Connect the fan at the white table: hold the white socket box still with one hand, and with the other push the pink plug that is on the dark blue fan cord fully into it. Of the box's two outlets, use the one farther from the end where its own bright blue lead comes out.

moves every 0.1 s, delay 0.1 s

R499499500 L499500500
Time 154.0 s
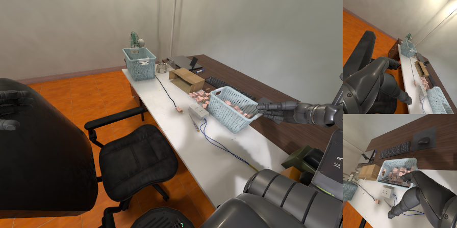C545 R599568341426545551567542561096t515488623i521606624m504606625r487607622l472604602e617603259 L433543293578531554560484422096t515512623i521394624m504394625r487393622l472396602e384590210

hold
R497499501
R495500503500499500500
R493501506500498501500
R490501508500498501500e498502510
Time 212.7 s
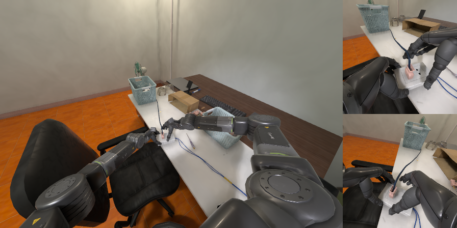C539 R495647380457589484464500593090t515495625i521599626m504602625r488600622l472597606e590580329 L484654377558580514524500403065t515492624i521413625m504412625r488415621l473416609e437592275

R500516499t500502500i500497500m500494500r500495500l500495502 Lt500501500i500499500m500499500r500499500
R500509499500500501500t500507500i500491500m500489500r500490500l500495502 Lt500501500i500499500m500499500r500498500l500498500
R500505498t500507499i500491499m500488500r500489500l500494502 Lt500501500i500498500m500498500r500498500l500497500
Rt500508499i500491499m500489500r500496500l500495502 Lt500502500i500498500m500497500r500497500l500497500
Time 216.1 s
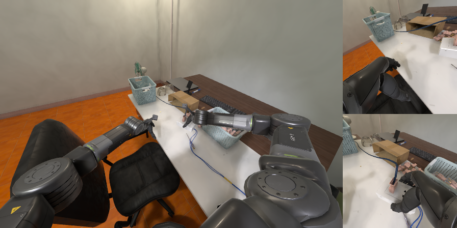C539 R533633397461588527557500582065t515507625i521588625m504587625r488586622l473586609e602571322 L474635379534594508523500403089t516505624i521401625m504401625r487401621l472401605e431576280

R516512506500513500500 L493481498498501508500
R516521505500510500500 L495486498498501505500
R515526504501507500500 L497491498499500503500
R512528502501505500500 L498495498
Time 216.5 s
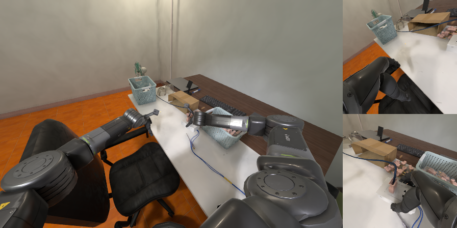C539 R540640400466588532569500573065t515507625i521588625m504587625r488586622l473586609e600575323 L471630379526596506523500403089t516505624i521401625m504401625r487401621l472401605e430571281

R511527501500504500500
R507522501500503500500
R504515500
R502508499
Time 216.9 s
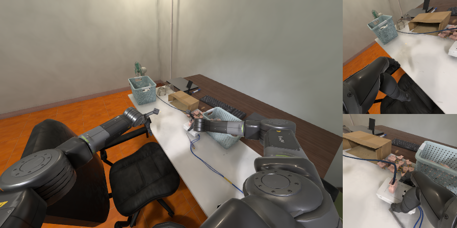C539 R544652401467588534572501569065t515507625i521588625m504587625r488586622l473586609e598579323 L471629379525597506523500403089t516505624i521401625m504401625r487401621l472401605e430571281

R501503499t501511500i499493501m500497500r500499500
R500500499t500504500i500498500m500499500
Rt500499500i500501500m500501500r500501500
Rt500499500m500501500r500502500l500502500
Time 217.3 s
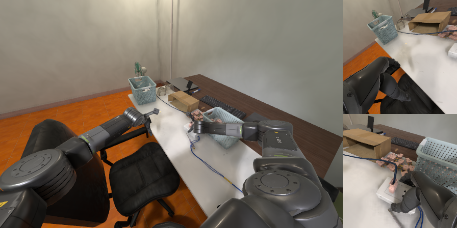C539 R544654401467588534572500569067t515506625i521589626m504588625r488586622l473586609e598579323 L471629379525597506523500403089t516505624i521401625m504401625r487401621l472401605e430571281

Rt500498500i500502500m500502500r500503500l500503500
Rt500498500i500503500m500503500r500503500l501500500
Rt500494500i500506500m500506500r500507500l501504499
Rt500492500i500506500m500507500r500509500l500508497
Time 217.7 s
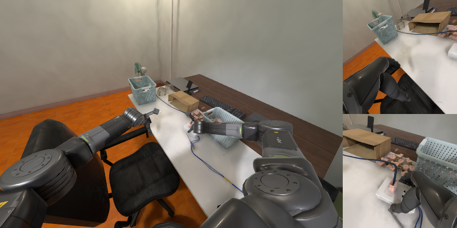C539 R544654401467588534572500569074t515503625i521593625m504591625r487590622l473588609e598579323 L471629379525597506523500403089t516505624i521401625m504401625r487401621l472401605e430571281

hold
Rm500503500l499506498
hold
hold
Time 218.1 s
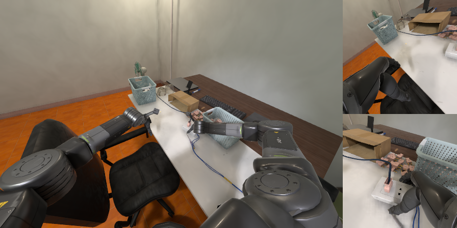C539 R544654401467588534572500569085t515496625i521597625m504597625r487597622l472597606e598579323 L471629379525597506523500403089t516505624i521401625m504401625r487401621l472401605e430571281

R500496498
R500492498
R500487497
R499482496t500497500i500504500m500504500r500504500l500503499
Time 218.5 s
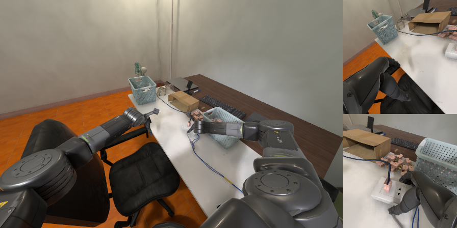C539 R544652401467588534573500569085t515496625i521597625m504597625r487597622l472597606e599578323 L471629379525597506523500403089t516505624i521401625m504401625r487401621l472401605e430571281

R500476493t500496500l500503498
R501472490
R500469485
R499466481
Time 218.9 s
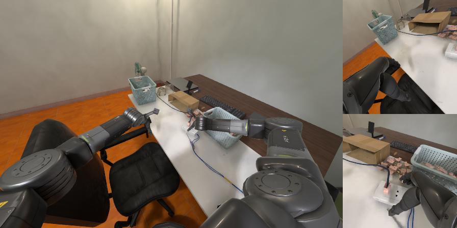C539 R545642398468588534573500569093t515492624i521601625m504600626r487601622l473598606e603572321 L471629379525597506523500403089t516505624i521401625m504401625r487401621l472401605e430571281

R496466475
R493467472
R491470472
R490474474
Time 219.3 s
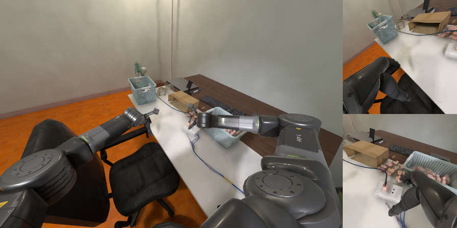C539 R543628388468588534573500569093t515492624i521601625m504601626r487601622l473597606e607566318 L471629379525597506523500403089t516505624i521401625m504401625r487401621l472401605e430571281

R492482480
R495489488500500500500
R498494494
R499497497
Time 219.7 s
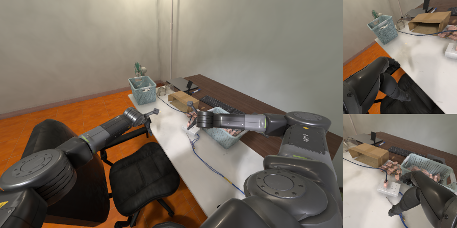C539 R540621381468588534573500569093t515492624i521601625m504601626r487601622l473597606e608565317 L471629379525597506523500403089t516505624i521401625m504401625r487401621l472401605e431571281

hold
hold
hold
hold
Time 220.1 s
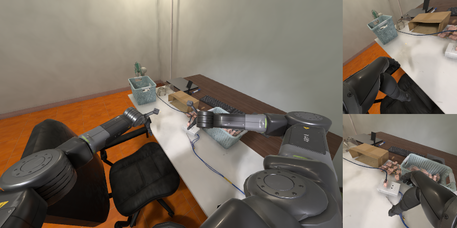C539 R540621380468588534573500569093t515492624i521601625m504601626r487601622l473597606e608565317 L471629379525597506523500403089t516505624i521401625m504401625r487401621l472401605e430571281

hold
hold
hold
hold
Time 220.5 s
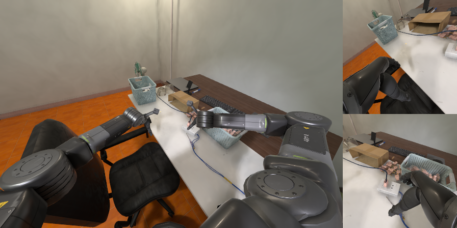C539 R540621380468588534573500569093t515492624i521601625m504601626r487601622l473597606e608565317 L471629379525597506523500403089t516505624i521401625m504401625r487401621l472401605e430571281

done
